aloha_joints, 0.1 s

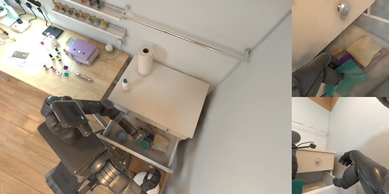R joints 15 68 -113 92 90 115 7, 200 -401 207, 89 29 -36, 46 -42 78, 54, tips 15 12 124, 21 81 125, 4 81 125, -12 82 122, -28 84 109. L joints 50 -14 -93 69 23 -83 102, 333 -199 114, -27 -12 -96, -94 -17 28, 8, tips 13 -38 123, 21 -60 125, 4 -61 125, -12 -57 122, -28 -58 109. Torso joints 216. Base. Camera 148 -302 1397, 33 25 -91, 69 -73 5
[0.869, -0.251, -1.619, 1.206, 0.404, -1.449, 1.777, 0.08, 0.013, -0.038, 0.123, 0.021, -0.060, 0.125, 0.004, -0.061, 0.125, -0.012, -0.057, 0.122, -0.028, -0.058, 0.109, 0.269, 1.185, -1.968, 1.601, 1.563, 2.006, 0.117, 0.56, 0.015, 0.012, 0.124, 0.021, 0.081, 0.125, 0.004, 0.081, 0.125, -0.012, 0.082, 0.122, -0.028, 0.084, 0.109, 0.216, 0.000, 0.000, 0.000]

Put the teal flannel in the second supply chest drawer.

[0.843, -0.246, -1.620, 1.173, 0.325, -1.416, 1.775, 0.00, 0.016, -0.050, 0.119, 0.021, -0.053, 0.122, 0.004, -0.058, 0.123, -0.012, -0.056, 0.121, -0.028, -0.058, 0.109, 0.270, 1.185, -1.968, 1.601, 1.562, 2.006, 0.117, 0.56, 0.015, 0.012, 0.124, 0.021, 0.081, 0.125, 0.004, 0.081, 0.125, -0.012, 0.082, 0.122, -0.028, 0.084, 0.109, 0.216, 0.000, 0.000, 0.000]
